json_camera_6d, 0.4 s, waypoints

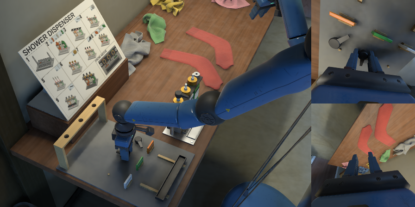R 417 -369 1489, -18 36 92, -92 28 -29, 32. L -107 184 1343, -1 71 71, -25 68 -69, 32. Base. Camera 1910, 1 -71 -71
{"right": {"position": [0.417, -0.369, 1.489], "rotation": [0.360, 0.891, -0.278, -0.915, 0.280, -0.290], "gripper": 0.032}, "left": {"position": [-0.107, 0.184, 1.343], "rotation": [0.968, 0.182, -0.170, -0.249, 0.682, -0.687], "gripper": 0.032}, "base": [0.000, 0.000, 0.000]}

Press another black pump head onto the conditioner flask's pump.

{"right": {"position": [0.417, -0.369, 1.489], "rotation": [0.360, 0.891, -0.278, -0.915, 0.280, -0.290], "gripper": 0.032}, "left": {"position": [-0.107, 0.180, 1.339], "rotation": [0.966, 0.188, -0.176, -0.257, 0.681, -0.686], "gripper": 0.000}, "base": [0.000, 0.000, 0.000]}
